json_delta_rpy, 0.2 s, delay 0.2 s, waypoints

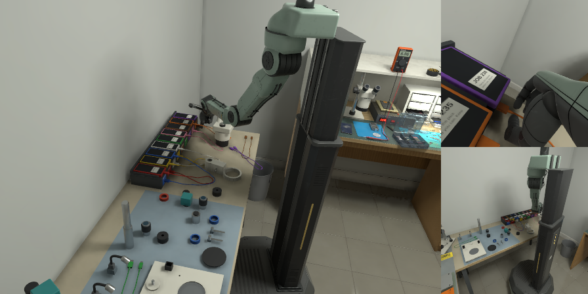R 329 -660 780, 17 -5 -98, -27 -96 0, 5, tips 22 39 129, 24 74 131, 8 52 87, -13 48 78. Base. Camera 407 1176 1745, -9 -85 -52, -100 7 6

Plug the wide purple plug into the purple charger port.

{"arm": {"rotation": {"roll": -0.2, "pitch": -0.1, "yaw": -0.1}, "grip": 0.04, "thumb": {"thumb_x": 0.2, "thumb_y": -0.2, "thumb_z": 0.3}, "index": {"index_x": -0.3, "index_y": -0.1, "index_z": -0.2}, "middle": {"middle_x": 0.0, "middle_y": -0.2, "middle_z": 2.3}, "ring": {"ring_x": -0.1, "ring_y": 0.5, "ring_z": 1.8}}, "base": {"forward": -0.1, "left": 0.0, "turn_left": 0.0}}
